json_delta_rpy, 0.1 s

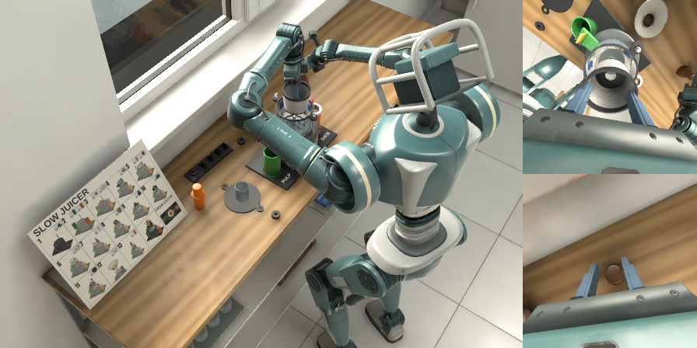R 739 -166 878, 64 6 -76, 11 -99 1, 40. L 475 59 1073, -10 -11 -99, 76 -64 -1, 62. Base. Camera -565 865 2271, 53 -34 -78, -55 -84 0

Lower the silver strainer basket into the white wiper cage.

{"left": {"position": {"x": 0.1, "y": 0.1, "z": -8.9}, "grip": 0.59}}
